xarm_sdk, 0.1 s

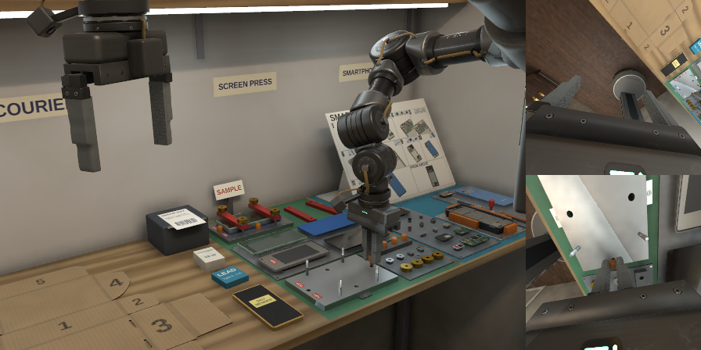R 394 -225 887, -1 0 -100, 87 -50 0, 13. L 516 367 1258, 0 0 -100, 0 -100 0, 110. Base. Camera 133 802 1391, 43 -85 -29, -90 -44 -3
right.set_servo_cartesian([394.2, -225.3, 886.8, -179.7, 0.3, 60.2])
right.set_gripper_position(97)
left.set_servo_cartesian([516.3, 366.5, 1258.4, 180.0, 0.0, 0.0])
left.set_gripper_position(850)
base.move(0.0, 0.0, 0.0)

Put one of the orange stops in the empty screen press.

right.set_servo_cartesian([393.5, -225.7, 882.9, -179.8, 0.3, 60.2])
right.set_gripper_position(22)
left.set_servo_cartesian([516.3, 366.6, 1258.4, 180.0, 0.0, 0.0])
